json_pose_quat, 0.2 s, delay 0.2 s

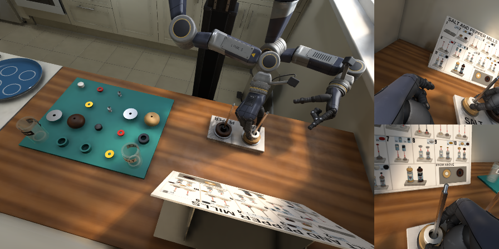R 503 230 905, 27 38 -88, 81 -58 0, 19, tips 15 24 124, 15 70 125, 6 45 63, -11 43 56, -22 42 51. L 403 391 950, 30 -81 -50, -94 -34 0, 72, tips 15 12 123, 15 -106 124, 6 -44 74, -10 -40 66, -22 -39 59. Base. Camera 928 48 1463, -57 -8 -82, -24 97 7
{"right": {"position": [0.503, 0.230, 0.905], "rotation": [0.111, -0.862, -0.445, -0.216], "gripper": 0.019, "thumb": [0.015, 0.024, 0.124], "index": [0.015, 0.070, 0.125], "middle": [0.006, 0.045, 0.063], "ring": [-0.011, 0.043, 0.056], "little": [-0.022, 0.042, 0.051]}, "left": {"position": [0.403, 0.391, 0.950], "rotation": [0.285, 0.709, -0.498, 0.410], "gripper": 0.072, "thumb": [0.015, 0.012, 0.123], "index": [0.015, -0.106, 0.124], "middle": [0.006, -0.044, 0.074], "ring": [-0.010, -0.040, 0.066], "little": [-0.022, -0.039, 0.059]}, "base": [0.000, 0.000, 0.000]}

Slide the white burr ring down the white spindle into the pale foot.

{"right": {"position": [0.503, 0.230, 0.904], "gripper": 0.024, "thumb": [0.015, 0.020, 0.124], "index": [0.015, 0.074, 0.126], "middle": [0.006, 0.044, 0.062], "ring": [-0.010, 0.042, 0.056], "little": [-0.021, 0.041, 0.052]}, "left": {"middle": [0.006, -0.043, 0.075], "little": [-0.021, -0.039, 0.060]}}
